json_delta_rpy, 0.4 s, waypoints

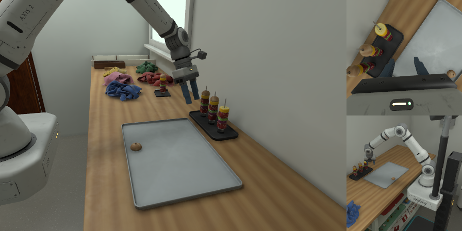R 655 92 147, 23 -30 -93, -79 -62 1, 54. Base. Camera 334 -575 412, 31 85 -42, 94 -33 4

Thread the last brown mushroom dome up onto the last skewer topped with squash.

{"arm": {"position": {"x": -73.7, "y": -23.0, "z": -28.1}, "rotation": {"roll": 0.0, "pitch": 0.4, "yaw": -38.2}}}
